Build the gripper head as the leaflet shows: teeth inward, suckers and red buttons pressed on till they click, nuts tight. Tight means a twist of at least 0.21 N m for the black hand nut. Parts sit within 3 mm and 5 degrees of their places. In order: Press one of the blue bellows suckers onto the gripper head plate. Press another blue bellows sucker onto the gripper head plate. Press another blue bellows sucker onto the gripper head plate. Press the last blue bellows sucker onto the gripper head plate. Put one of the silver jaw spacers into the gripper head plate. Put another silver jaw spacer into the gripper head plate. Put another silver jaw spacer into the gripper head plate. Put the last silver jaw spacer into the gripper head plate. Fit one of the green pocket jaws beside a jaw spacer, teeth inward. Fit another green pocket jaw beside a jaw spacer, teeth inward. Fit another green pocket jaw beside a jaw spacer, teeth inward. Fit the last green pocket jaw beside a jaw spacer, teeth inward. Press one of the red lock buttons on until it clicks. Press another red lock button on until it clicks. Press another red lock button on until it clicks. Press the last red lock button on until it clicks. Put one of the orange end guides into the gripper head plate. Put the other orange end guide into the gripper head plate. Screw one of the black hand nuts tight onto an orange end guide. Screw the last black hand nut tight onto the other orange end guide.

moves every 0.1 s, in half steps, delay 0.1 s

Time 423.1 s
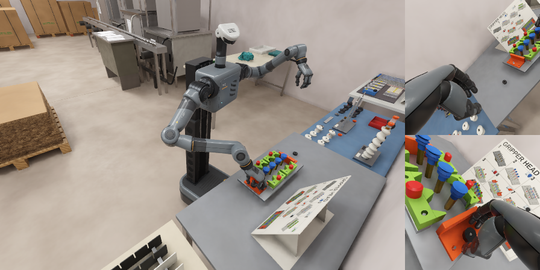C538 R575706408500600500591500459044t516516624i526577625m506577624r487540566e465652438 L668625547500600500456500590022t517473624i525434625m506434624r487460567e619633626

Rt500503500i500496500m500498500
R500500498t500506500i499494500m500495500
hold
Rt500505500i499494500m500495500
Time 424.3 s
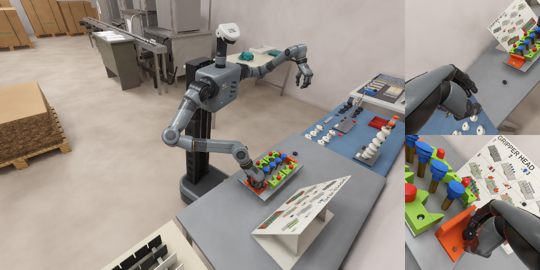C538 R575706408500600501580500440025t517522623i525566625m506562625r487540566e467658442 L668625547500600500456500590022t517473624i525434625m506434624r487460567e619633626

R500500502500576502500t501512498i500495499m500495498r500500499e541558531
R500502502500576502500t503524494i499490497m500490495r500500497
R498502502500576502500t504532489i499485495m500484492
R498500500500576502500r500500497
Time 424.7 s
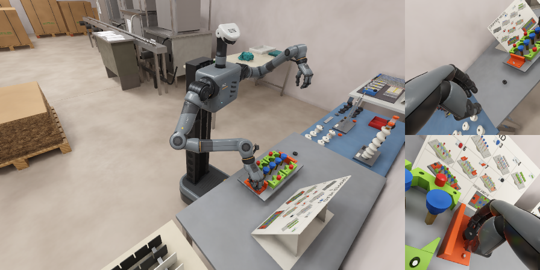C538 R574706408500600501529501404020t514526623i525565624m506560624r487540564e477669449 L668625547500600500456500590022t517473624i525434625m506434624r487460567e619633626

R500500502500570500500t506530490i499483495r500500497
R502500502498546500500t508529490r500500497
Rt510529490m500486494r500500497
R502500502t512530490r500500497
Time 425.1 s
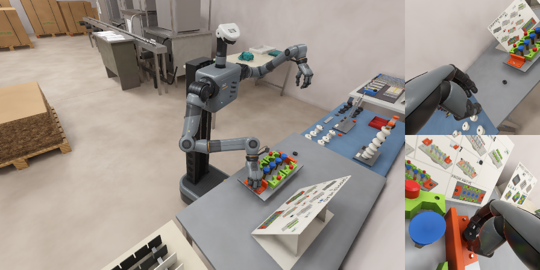C538 R574706408500600500503500400019t510526623i525563624m506560624r487540561e486674452 L668625547500600500456500590022t517473624i525434625m506434624r487460567e619633626

hold
Rt510523493i499489496m500489495
Rt503508499i500496499m500496499r500500501
Rt500499500i500501500m500501500
R502500502t500499500i500501500m500501500
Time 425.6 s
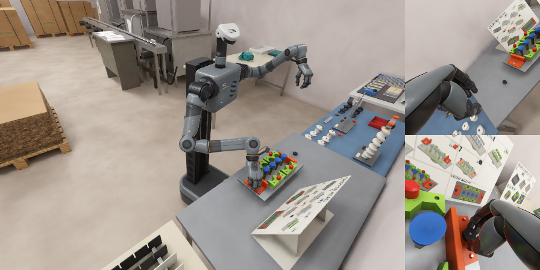C538 R574706408500600500503500400021t510525623i525564625m506562625r487540559e486674452 L668625547500600500456500590022t517473624i525434625m506434624r487460567e619633626

Rt501498500i500502500m500502500
Rt501498500i500502500m500502500
Rt502495500i500505500m500507500r500500501
Rt504491500i501511500m500515499r500500504
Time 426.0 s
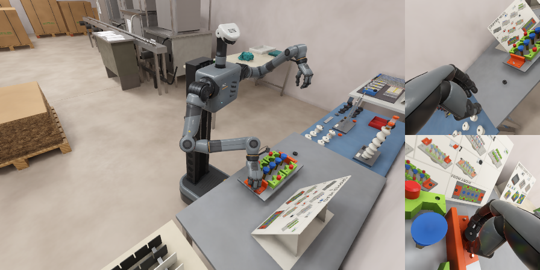C538 R575706408500600500503500400030t511521623i526569625m506567625r487540560e487674452 L668625547500600500456500590022t517473624i525434625m506434624r487460567e619633626

Rt505493501r500500505 L500500498
Rt504496501m500508500r500500505
Ri500502500m500501501
Rt502501500r500500502
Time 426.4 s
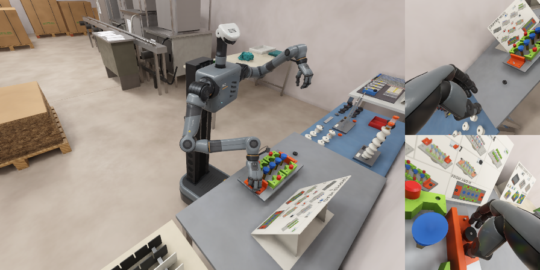C538 R575706408500600500503500400045t516516624i526577625m506577625r487540566e487674452 L668625547500600500456500590022t517473624i525434625m506434624r487460567e619633626

Rm500499500
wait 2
R500500498500470500500e468482485
R500500498500438500500
R498500500500426500500
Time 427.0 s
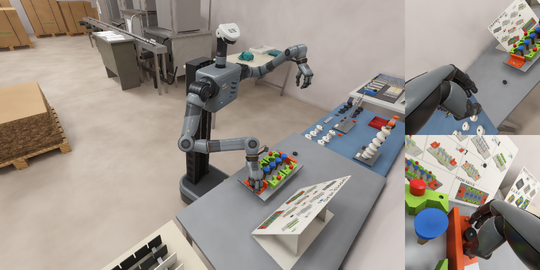C538 R575706408500600500524500403044t517517624i526577625m506577625r487540566e480671449 L669626547500600500456500590022t517473624i525434625m506434624r487460567e619633626

R498498500502424500500
R502500500500424500500 L500500502
R504498500500430498500e453444467
R502498500500456498500
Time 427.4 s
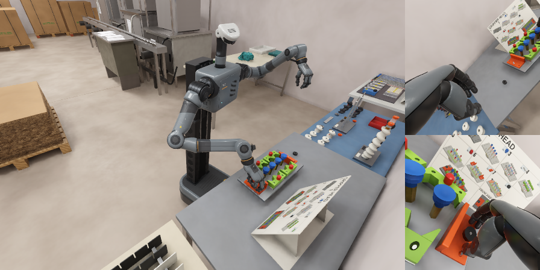C538 R575706408500600500574500433044t517517624i526577625m506577625r487540566e469661444 L668626547500600500456500590022t517473624i525434625m506434624r487460567e619633626

hold
hold
hold
Rt500503500i500497500m500497500
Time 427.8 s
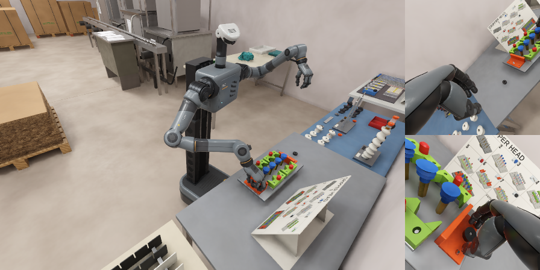C538 R575706408500600500576500435044t517517624i526577625m506577625r487540566e468659442 L668625547500600500456500590022t517473624i525434625m506434624r487460567e619633626

Rt500505500i500495500m500495500
R498500498i500495500m500495500 L500500498
Rt500504500i500495500m500495500
Rt500504500i500495500m500495500
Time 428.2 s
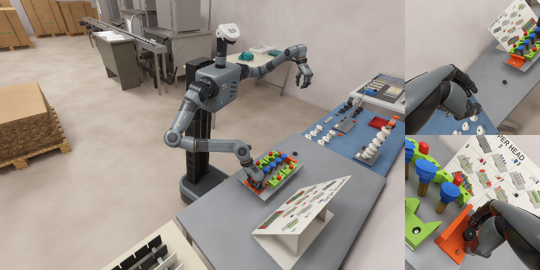C538 R575706408500600500576500435034t517521624i526572625m506572625r487540566e468659442 L668625547500600500456500590022t517473624i525434625m506434624r487460567e619633626

Rt500504500i500495500m500495500
Rt500499500i499495500m500495500
Ri499495500m500495500
Ri499494500m500495500
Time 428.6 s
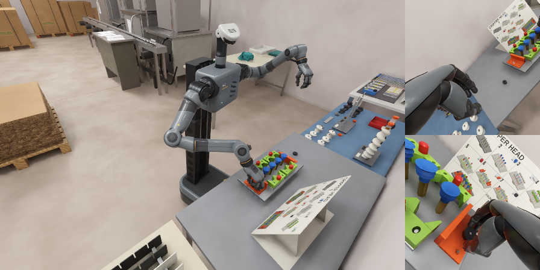C538 R575706408500600500576500435028t517522624i525566625m506565625r487540566e468659442 L668625547500600500456500590022t517473624i525434625m506434624r487460567e619633626

Ri500499500m500495500
R500500502500504500500m500495500
R498502502500530500500t500502500i500497499m500499500
R498502502500558500500t501514498i499491498m500495498r500500499
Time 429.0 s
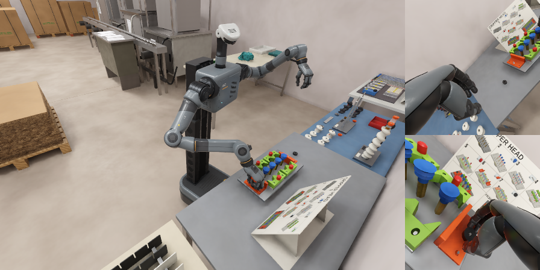C538 R575706408500600500570500428027t517521624i525565625m506562625r487540566e469661444 L668625547500600500456500590022t517473624i525434625m506434624r487460567e619633626

R498502502502572500500t502525494i499486496m500489495r500500497
R496502502500576502500t503532489i499482494m500484492
R496502500500576502500t505530490r500500497
R494500500500572502500m500484492r500500497e566532517
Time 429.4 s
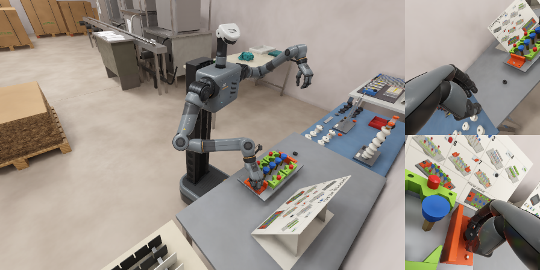C538 R575706408501600501516500401020t512526623i525563625m506561624r487540563e481672450 L668625547500600500456500590022t517473624i525434625m506434624r487460567e619633626

R498500502500546502500t509528490m500486493r500500497
R500500502500518502500i499482494r500500497
Rt511528491m500487494r500500497
R502500502 L500500504
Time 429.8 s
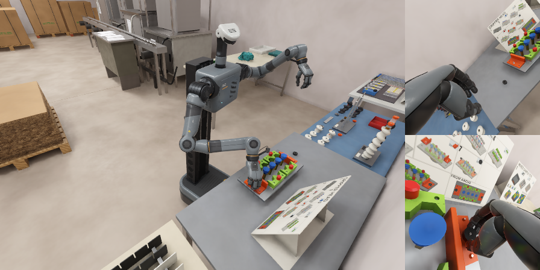C538 R574706408500600500503500400019t511526623i525563625m506560624r487540560e486674451 L668625547500600500456500590022t517473624i525434625m506434624r487460567e619633626

Rt509521494i499486495m500490495
Rt503508499i500496499m500497499r500500501
Rt500499500i500501500m500501500 L500500500
Ri500501500m500501500
Rt501498500i500502500m500501500
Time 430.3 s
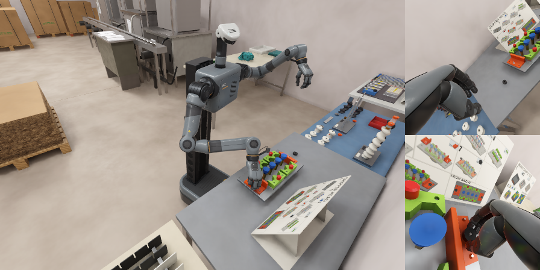C538 R575706408500600500502500400023t510524623i525565625m506563624r487540560e486674451 L668625547500600500456500590022t517473624i525434625m506434624r487460567e619633626

Rt501498500i500502500m500502500
Rt501495500i501507500m500507500r500500501
Rt503491500i501512499m500515499r500500504
Rt504493501m500513500r500500505
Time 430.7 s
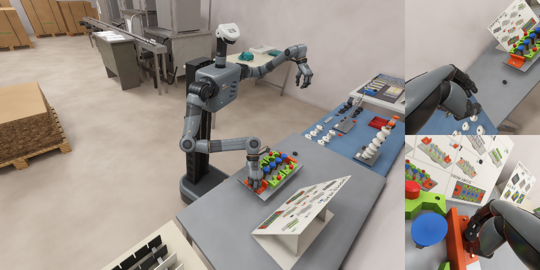C538 R575706408500600500502500400031t512521623i526570625m506567624r487540560e487674451 L668625547500600500456500590022t517473624i525434625m506434624r487460567e619633626

Rt504497500i501505499m500508500r500500505
R498498500t503500500i500501500m500502500
Rt502501500r500500502
hold
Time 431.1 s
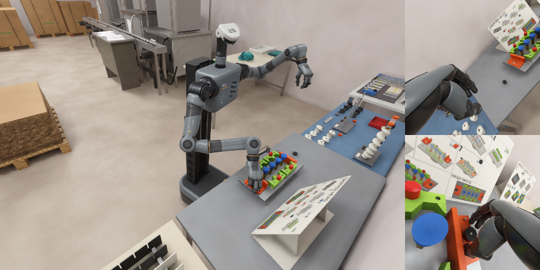C538 R575706408500600500502500400045t517516623i526577625m506578624r487540566e487674451 L668625547500600500456500590022t517473624i525434625m506434624r487460567e619633626

hold
R500500498500458500500
R502500498500418500500
R500500498500402498500e413440466
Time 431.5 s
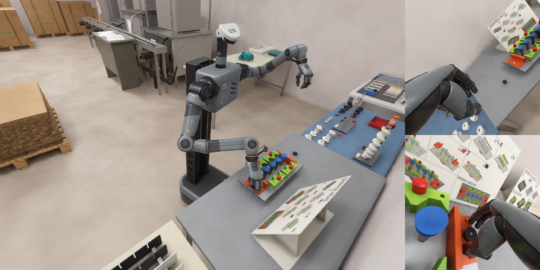C538 R575706408499600500531501405044t517516623i526576624m506578624r487540567e479670449 L669626547500600500456500590022t517473624i525434625m506434624r487460567e619633626

R502498502500398498500
R502498500500398498500 L500500498
R504498500500406498500
R502496500500442498500
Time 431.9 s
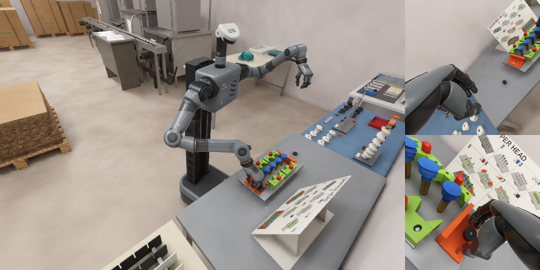C538 R575706408499600500589500455044t517516623i526577625m506577624r487540567e466654440 L668625547500600500456500590022t517473624i525434625m506434624r487460567e619633626

Rm500501501 L500500502
R500500500502496498500 L500500502
hold
R498500498500500500500
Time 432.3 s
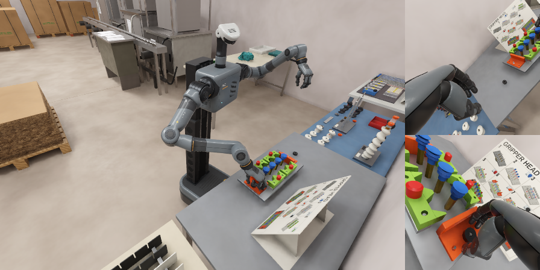C538 R575706408500600500591500459044t517516623i526577625m506577625r487540567e465652438 L668625547500600500456500590022t517473624i525434625m506434624r487460567e619633626

Rt500503500i500497500m500497500
Rt500505500i500495500m500495500 L500500498
Rm500495500
Rt500504500i500495500m500495500
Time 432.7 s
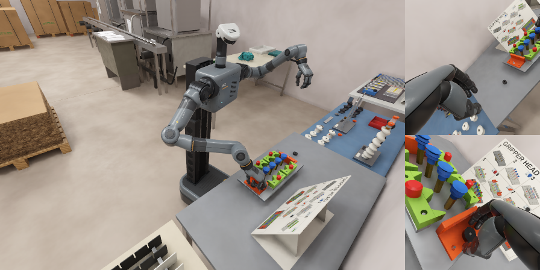C538 R575706408500600500591500458036t517520623i526573625m506573625r487540567e465651438 L668625547500600500456500590022t517473624i525434625m506434624r487460567e619633626

Rt500503500i500495500m500495500
Rt500503500i500495500m500495500
Rt500504500i500495500m500495500
Rt500504500i500495500m500495500
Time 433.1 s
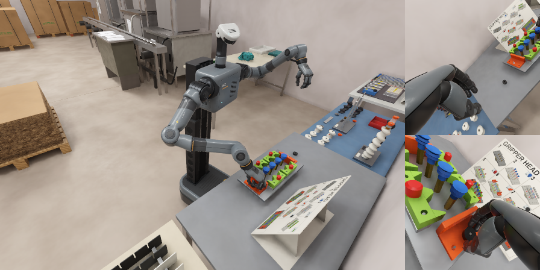C538 R575706408500600500591500458028t517523624i525567625m506567625r487540567e465651438 L668625547500600500456500590022t517473624i525434625m506434624r487460567e619633626

Rt500499500i500495500m500495500
Ri500501500m500495500
R500502500500504500500i500501500m500495500
R498502500500524500500t500506499i500496499m500498499
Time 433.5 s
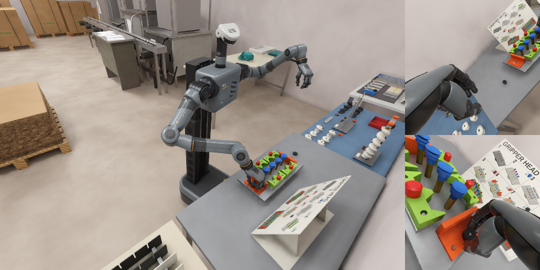C538 R575706408500600500590500456026t517522624i525567625m506562625r487540567e465652438 L668625547500600500456500590022t517473624i525434625m506434624r487460567e619633626

R498502500500548500500t501518496i499489497m500494496r500501498
R498500502500558500500t502525493i499486496m500490495r500500497
R500500502500560500500t504526492i499486496m500488495
R500500500500560502500t506528491i499484495m500486494r500500497
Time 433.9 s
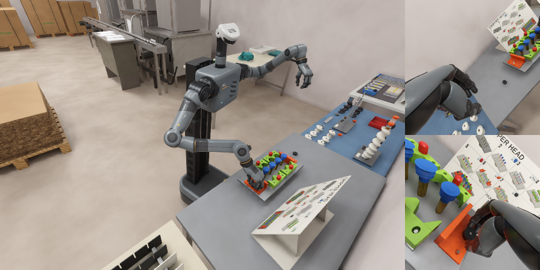C538 R575706408501600501568500427021t512526623i525564624m506562624r487540564e469662445 L668625547500600500456500590022t517473624i525434625m506434624r487460567e619633626

R498500500500562502500t509529490m500485493r500500497e542540519
R496500500500562500500t511529490
R498500502500562500500t513529490r500500497
R500500504500562502500t513529490i499483494m500489495
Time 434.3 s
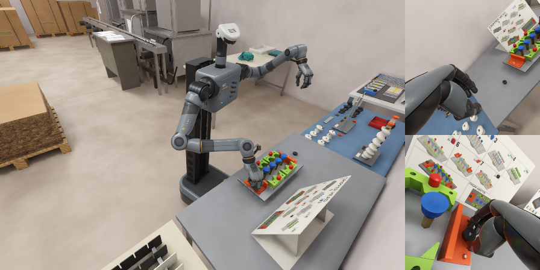C538 R573706407500600500524500403015t512528622i525564625m506556622r487540560e478670449 L668625547500600500456500590022t517473624i525434625m506434624r487460567e619633626

R508498504500558502500m500494497r500501497 L502500502
R512498504500536500500t512526491i498482493m500496498
Rt513526491i498481493m500501501r500501498 L506502504
hold
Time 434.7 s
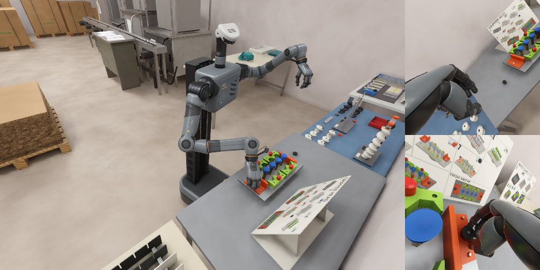C538 R573706408500600500503500400012t510530622i525564625m506552621r487541558e485674452 L668625547500600500456500590022t517473624i525434625m506434624r487460567e619633626

R512498502t516526491r500501499
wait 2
Rt517526490i498480492r500501499
hold
L504504498
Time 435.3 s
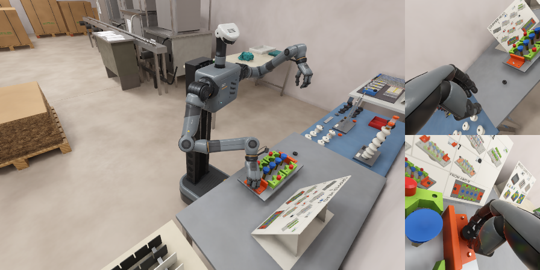C538 R573706408500600500503500400012t510530622i525565625m506553621r486543556e486674452 L668625547500600500456500590022t517473624i525434625m506434624r487460567e619633626

Rt518526490m500501501
R514498502
L506502500
Rt519526490i498479492
hold
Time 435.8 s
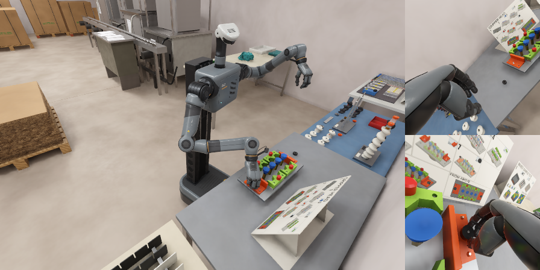C538 R573706408500600500503500400013t511530622i525565625m506553622r486543556e485674452 L668625547500600500456500590022t517473624i525434625m506434624r487460567e619633626

Rt517523492i498481493
Rt507510498i499492498
Rt499500500i500501500
Rt500499500i500501500m500501500
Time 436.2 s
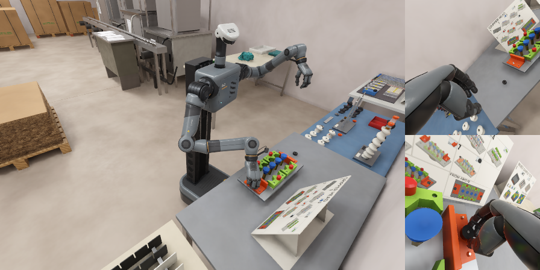C538 R573706408500600500503500400014t510529622i525566625m506553622r486543556e486674452 L668625547500600500456500590022t517473624i525434625m506434624r487460567e619633626

Rt501498500i500502500m500502500
R512498502t502498500i500502500m500503500
R510498500500500498500t503496500i500504500m500507501r500500501 L504502498
Rt505490501i501509500m500516502r500499505
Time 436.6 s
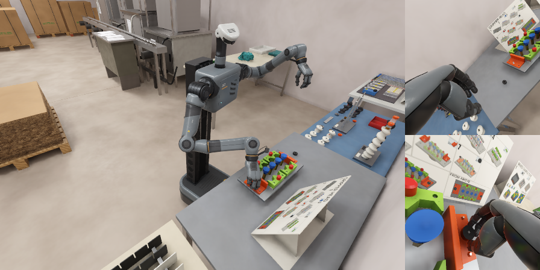C538 R573706408500600500502500400020t510526622i526569625m506556621r486543556e486674452 L668625547500600500456500590022t517473624i525434625m506434624r487460567e619633626

Rt506486501i501510499m500525502
Rt505491501i501506499m500524501r500499505
Rt503497501i500502500m500510501r500499505
R498500500500500500500t501501500m500500501r500499505
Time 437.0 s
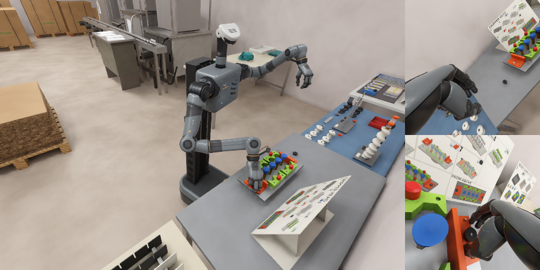C538 R575706408500600500503500400049t516515623i526578624m506582624r487542562e487674452 L669626547500600500456500590022t517473624i525434625m506434624r487460567e619633626

Rm500495501r500499504 L498498498
Rt500501500 L500500498
hold
R502500502 L500500502
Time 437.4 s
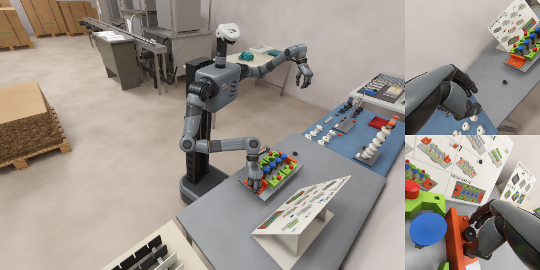C538 R575706408500600500503500400045t517516623i526577625m506577625r487541566e486674452 L668625547500600500456500590022t517473624i525434625m506434624r487460567e619633626

hold
hold
hold
R500500498500458500500e456476483
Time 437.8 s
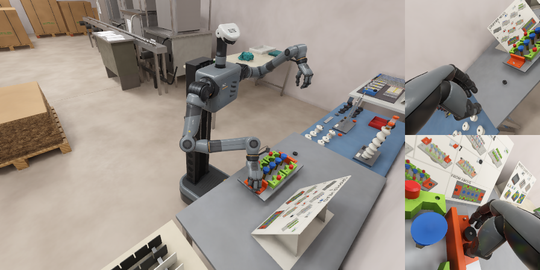C538 R575706408500600500506500400045t517516624i526577625m506577625r487541566e487674452 L668625547500600500456500590022t517473624i525434625m506434624r487460567e619633626

R502500498500416500500
R498498498500398500500
R504498504500400498500
R514498510500436496500i500499500 L504502504
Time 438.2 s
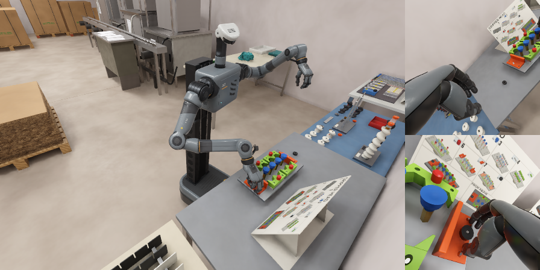C538 R574706407500600500563501423044t517516623i526577625m506577625r487541566e471663445 L667625546500600500456500590022t517473624i525434625m506434624r487460567e619633626

R510498502500476498500
R504498502
R496498500
L494498496
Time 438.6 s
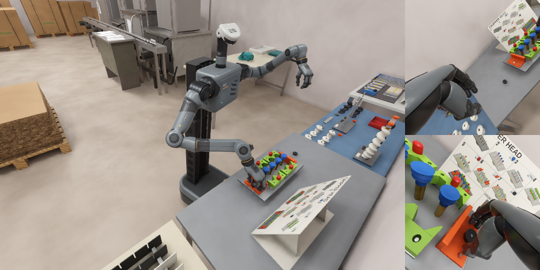C538 R576706408500600500571500430044t517516624i526577625m506577625r487541566e469661444 L669626548500600500456500590022t517473624i525434625m506434624r487460567e619633626

R496500498t500503500i500496500m500497500 L496498496
Rt500505500i499494500m500495500
R500500500m500495500
Rt500504500i499494500m500495500
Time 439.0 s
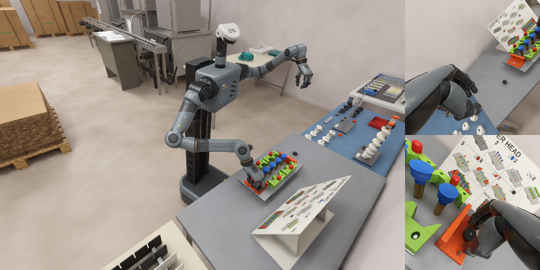C538 R575706408500600500571500430036t517520624i526572625m506572625r487541566e469661444 L668625547500600500456500590022t517473624i525434625m506434624r487460567e619633626

Rt500504500i499494500m500495500
Rt500504500i499494500m500495500
Rt500504500i499493500m500495500
Rt500501500i500496500m500495500
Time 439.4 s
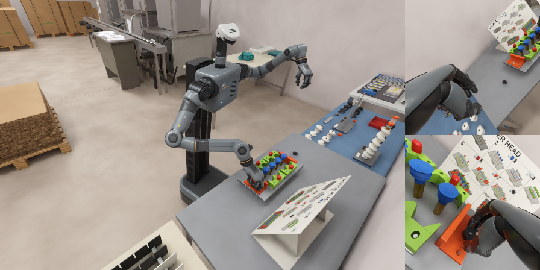C538 R575706408500600500571500430026t517523624i525566626m506566625r487541566e469661444 L668625547500600500456500590022t517473624i525434625m506434624r487460567e619633626

Rt500499500i500499499m500495500
Rm500495500
Rm500497500
Rt501513497i499491498m500495497r500500499
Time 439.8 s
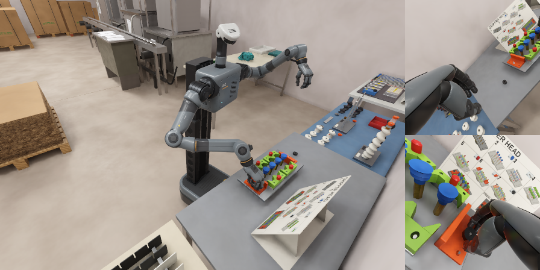C538 R575706408500600500571500430024t517523624i525565625m506562625r487541566e469661444 L668625547500600500456500590022t517473624i525434625m506434624r487460567e619633626

R500500502t502523494i499487497m500491495r500500497
Rt502524493i499486496m500490495
Rt503522494r500500497
Rr500500497
L500500502
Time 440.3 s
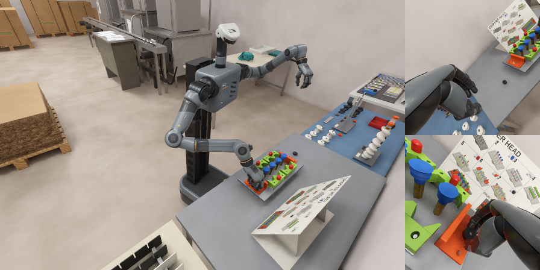C538 R575706408500600500571500430022t516525623i525564625m506562624r487541563e469661444 L668625547500600500456500590022t517473624i525434625m506434624r487460567e619633626

R500500500500504500500r500500497e502498496
R500500500500518500500
R500500500500532502500r500501497
R500500500500540502500t505524493i499486496
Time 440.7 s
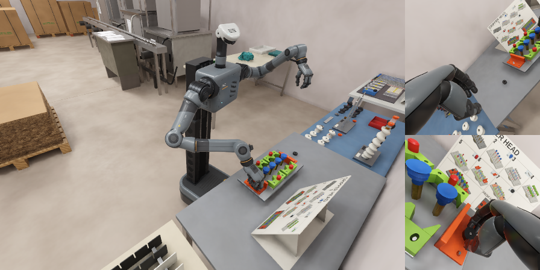C538 R575706408501600500565500424022t514525623i525564625m506562624r487541560e471663445 L668625547500600500456500590022t517473624i525434625m506434624r487460567e619633626

R498500500500542500500t507527492i499485495m500488495r500501498
R496500500500544500500t509530490i499484495m500486494r500501498 L500500498
R496500500500544502500t511531489i499484494m500485493
R498502502500544502500r500501499
